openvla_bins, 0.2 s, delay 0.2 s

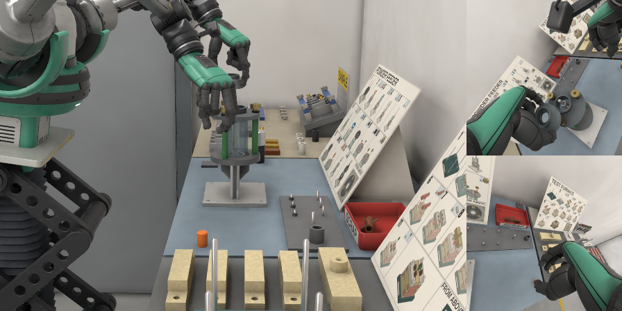R -34 -60 1237, -2 96 27, 75 19 -63, 26, tips 15 27 125, 24 67 126, 6 67 126, -10 40 66, -21 39 59. L -8 -171 1457, 0 96 28, -88 -13 46, 33, tips 16 -16 124, 15 -81 125, 6 -45 63, -10 -43 56, -22 -42 51. Base. Camera 475, 1 -97 -26

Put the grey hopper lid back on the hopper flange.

129 153 121 130 102 120 68 128 128 128 128 128 128 128 128 128 128 128 128 128 128 128 130 141 124 128 128 128 46 128 128 128 128 128 128 128 128 128 128 128 128 128 128 128 128 128 128
